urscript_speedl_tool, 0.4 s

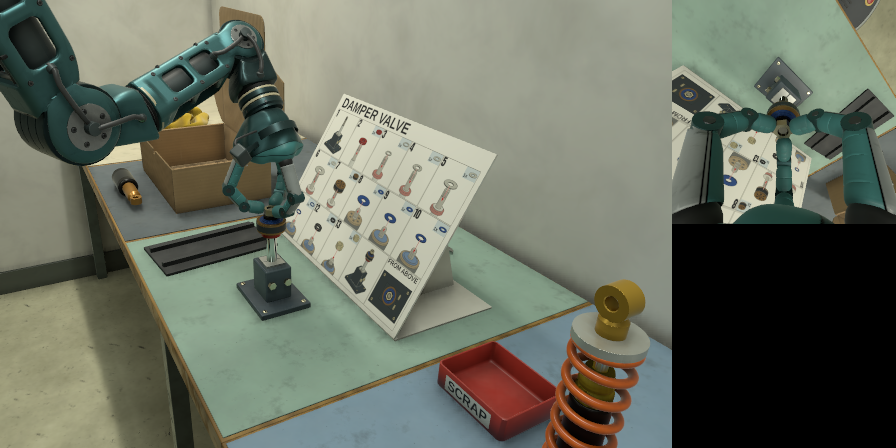R -90 351 785, 0 100 0, -68 0 73, 19, tips 0 -19 136, 14 8 134, -16 9 135. Base. Camera 501, 1 42 91, 100 -3 0

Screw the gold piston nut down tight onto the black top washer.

speedl(in_tool([0.000, 0.002, 0.003, 0.00, -0.01, -1.09]), a=5)
rq_move(218)
set_thumb([0.000, 0.000, 0.000])
set_index([0.006, 0.004, 0.002])
set_middle([0.000, 0.000, 0.000])
set_base([0.000, 0.000, 0.000])
